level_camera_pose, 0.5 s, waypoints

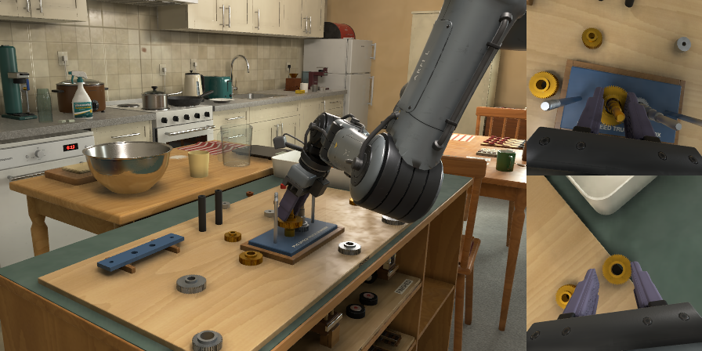R 348 352 1368, -20 88 43, 91 0 41, 47. L 58 337 1009, -38 88 27, 58 0 82, 31. Base. Camera 425, 0 25 97, 100 -1 0
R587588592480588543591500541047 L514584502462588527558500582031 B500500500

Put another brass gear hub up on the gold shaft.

R586596596 L515591502462588527558500581018
